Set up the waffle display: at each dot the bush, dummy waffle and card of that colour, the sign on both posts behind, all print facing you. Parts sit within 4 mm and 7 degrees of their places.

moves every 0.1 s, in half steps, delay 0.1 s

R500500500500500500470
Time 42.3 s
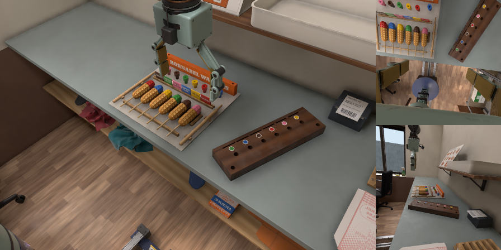C547 R493633412500600500576500435176e423472356

R511508501
R526520501500502500500
R545536503500504500500
R559544505500508500500
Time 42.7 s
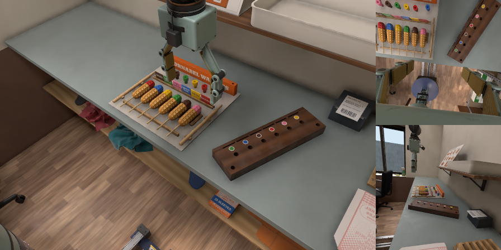C547 R498637412500600500575500434146e428475358

R573552505500510500500
R582560504501512498500
R583562505502514496500
R583562505502514496500
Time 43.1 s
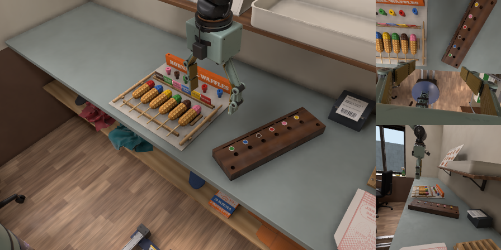C547 R514649413498600499569501428146e443487363

R583562505502514496500
R584562503502514496500
R584562503500514496500
R583562505501514494500
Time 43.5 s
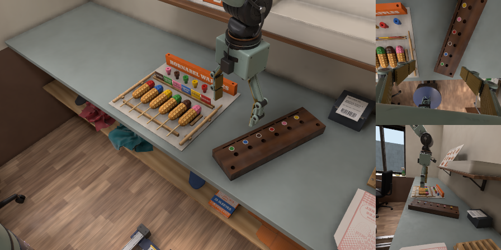C547 R532663414498600499561501421146e458501367

R585564506502514495500
R585562506502514495500
R583562505502514496500
R577564504500512496500
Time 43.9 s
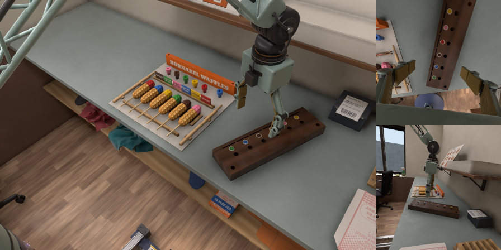C547 R550676415497600499552501415146e472518369

R565564503501510494500
R546560506502508495500
R528548502
R513536500
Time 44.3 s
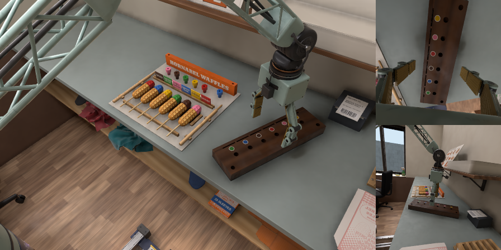C547 R561689415498600499547501412146e481532371

R502520501
R500508500
hold
hold
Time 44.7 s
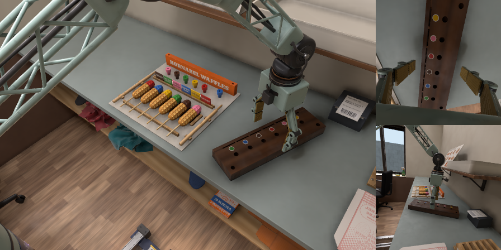C547 R561692415499600500547500412146e481533371

R500502500501502498494
R501516503
R501532503
R501542503
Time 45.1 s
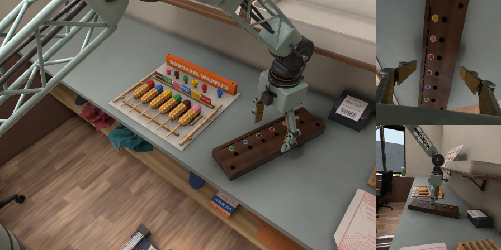C547 R561695415500600500546500411140e482534372

R500542500
R500532500
R500522500
R500510500
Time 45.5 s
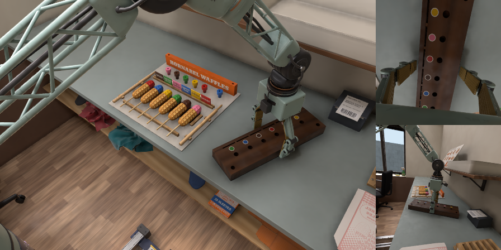C547 R561702415500600500546500411140e484539373

R500506500
hold
R500500500500500500460
R500500500500500500460
R500500500500500500460
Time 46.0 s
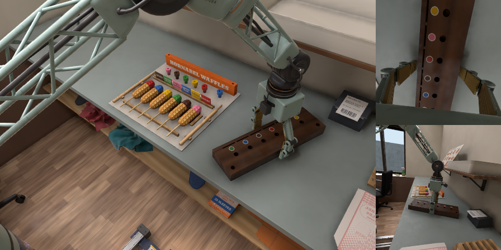C547 R561703415500600500546500411140e484539373

hold
R500500500500500500460
R500500500500500500460
R500500500500500500490
